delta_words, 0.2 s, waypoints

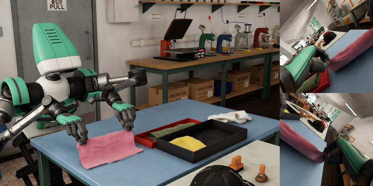R -231 474 1165, 31 89 -34, 65 -46 -60, 0, tips 17 43 122, 23 57 125, 7 55 123, -10 43 56, -22 42 51. L -58 473 1313, 29 89 -36, -50 46 73, 0, tips 17 -44 122, 23 -58 124, 7 -56 124, -10 -43 56, -22 -42 51. Base. Camera 555, 0 23 97, 100 1 0

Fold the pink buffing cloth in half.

R left 8 down 12 away 10 tipnear 2 tipright 2t500509497i499494498m499497499r500500500l500500500 L left 8 down 12 away 10 tipnear 2 tipright 2t499492497i499504499m500504498r499500500l500500500 B500500500
